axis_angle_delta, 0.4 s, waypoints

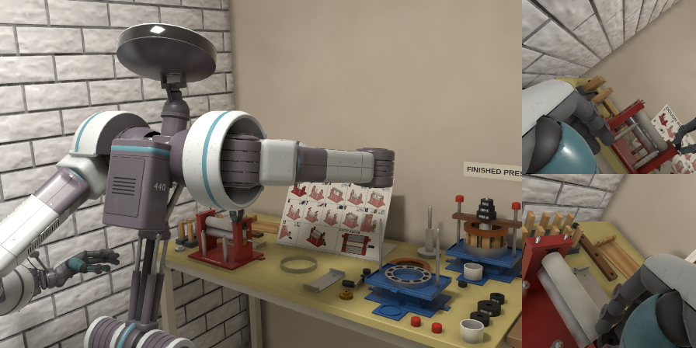R 461 88 180, 1 1 -100, 94 34 1, 12, tips 20 42 152, 34 73 154, 8 76 154. L 135 370 82, 46 -89 -4, -89 -46 -3, 60, tips 21 -18 153, 30 -98 155, 6 -98 154. Base. Camera -933 -864 675, 84 50 -20, 51 -86 -5

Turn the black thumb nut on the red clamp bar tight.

right position: 0.0 0.0 0.0; rotation: -0.54 0.30 -0.78 0.7; gripper: 1.4; thumb: 0.0 -0.1 0.0; index: 0.0 0.1 0.0; middle: 0.0 0.1 0.0
left position: 0.0 0.0 0.0; gripper: 6.0; thumb: 0.0 0.0 0.0; index: 0.0 0.0 0.0; middle: 0.0 0.0 0.0
base: 0.0 0.0 0.0
